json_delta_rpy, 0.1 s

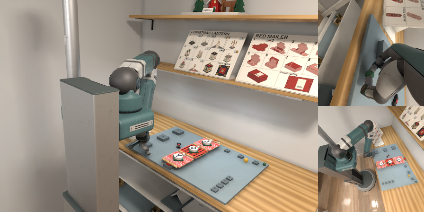R 361 170 899, 36 -24 -90, 45 89 -6, 5, tips 18 32 106, 18 59 108, 7 45 63. Base. Camera -484 -718 1582, 68 66 -30, 71 -70 5

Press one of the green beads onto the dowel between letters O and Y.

{"arm": {"position": {"x": 2.5, "y": -3.4, "z": 8.8}, "rotation": {"roll": 0.1, "pitch": 0.0, "yaw": -0.4}, "grip": 0.00}}
